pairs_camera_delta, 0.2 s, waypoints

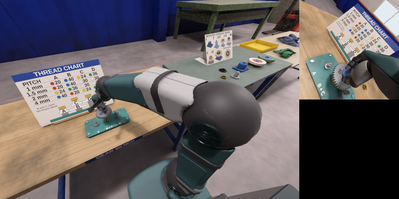R -252 56 594, 0 72 70, -76 -45 47, 20, tips 15 29 124, 21 65 125, 4 63 124. Base. Camera 1446, 0 -72 -70

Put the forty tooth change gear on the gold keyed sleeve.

position x=-1 y=+9 z=+5 rotation rx=+0.0 ry=+0.0 rz=+0.0 grip=-15 thumb thumb_x=+3 thumb_y=+23 thumb_z=-8 index index_x=-1 index_y=-16 index_z=-6 middle middle_x=+0 middle_y=-4 middle_z=-2 | base forward=+0 left=+0 turn_left=+0.0
